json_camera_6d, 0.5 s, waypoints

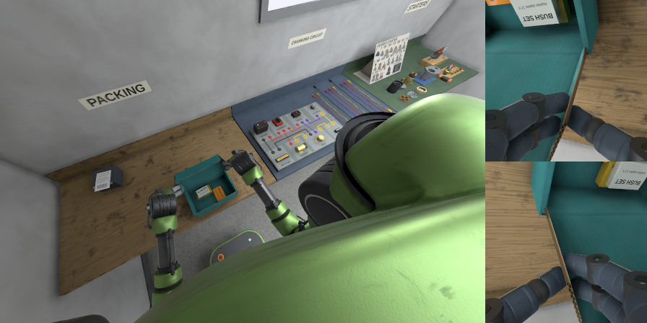R -85 7 832, -59 17 79, -61 53 -58, 0, tips 0 -7 142, 12 5 144, -12 9 145. L -316 128 763, 6 -17 98, -95 28 11, 0, tips 0 7 142, 12 -5 143, -12 -10 145. Base. Camera 919, 0 -50 -87
{"right": {"position": [-0.085, 0.007, 0.832], "rotation": [0.521, 0.827, 0.210, -0.615, 0.535, -0.580], "gripper": 0.000, "thumb": [0.000, -0.007, 0.142], "index": [0.012, 0.005, 0.144], "middle": [-0.012, 0.009, 0.145]}, "left": {"position": [-0.316, 0.128, 0.763], "rotation": [0.293, 0.945, 0.145, -0.954, 0.280, 0.108], "gripper": 0.000, "thumb": [0.000, 0.007, 0.142], "index": [0.012, -0.005, 0.143], "middle": [-0.012, -0.010, 0.145]}, "base": [0.000, 0.000, 0.000]}

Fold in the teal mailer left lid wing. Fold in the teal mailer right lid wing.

{"right": {"position": [-0.105, 0.025, 0.824], "rotation": [0.379, 0.904, 0.200, -0.720, 0.423, -0.549], "gripper": 0.000, "thumb": [0.000, 0.015, 0.129], "index": [0.012, -0.014, 0.133], "middle": [-0.012, -0.014, 0.132]}, "left": {"position": [-0.289, 0.122, 0.770], "rotation": [0.424, 0.879, 0.217, -0.905, 0.421, 0.062], "gripper": 0.000, "thumb": [0.000, -0.014, 0.129], "index": [0.012, 0.011, 0.134], "middle": [-0.012, 0.013, 0.133]}, "base": [0.000, 0.000, 0.000]}
